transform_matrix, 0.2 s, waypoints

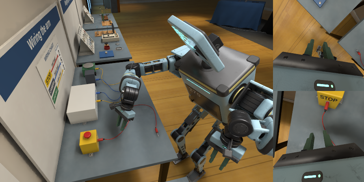R 630 -96 124, 39 6 -92, 17 -99 1, 31. L 403 334 194, 20 5 -98, 20 -98 -1, 31. Base. Camera 842 463 818, -40 -69 -61, -86 51 -2
right matrix: 0.906 0.168 0.389 0.630 0.158 -0.986 0.058 -0.096 0.393 0.009 -0.920 0.124; gripper: 0.031
left matrix: 0.959 0.202 0.200 0.403 0.195 -0.979 0.053 0.334 0.207 -0.012 -0.978 0.194; gripper: 0.031
base: 0.000 0.000 0.000

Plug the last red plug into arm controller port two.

right matrix: 0.741 0.594 0.313 0.528 0.546 -0.805 0.234 -0.071 0.391 -0.002 -0.921 0.122
left matrix: 0.959 0.202 0.200 0.403 0.195 -0.979 0.054 0.334 0.207 -0.013 -0.978 0.194
